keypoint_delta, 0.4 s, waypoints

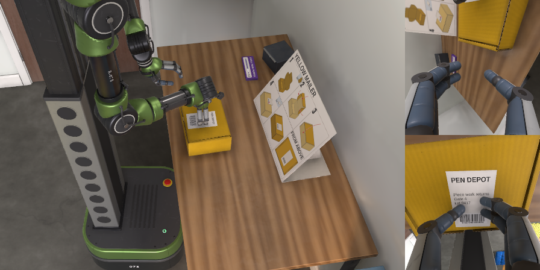R -1 1346 1148, 0 100 -1, 18 -1 -98, 25, tips 0 -21 146, 12 21 147, -12 21 147. L -106 1287 1301, 74 65 14, -64 76 -12, 40, tips 0 29 146, 12 -28 147, -12 -28 147. Base. Camera 1445, 0 79 62, 100 0 0

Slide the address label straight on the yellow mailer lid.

R546504508499501502500499493t500498501i500500500m500500500 L501500500503497501497504500t500499500i500499500m500500500 B500500500
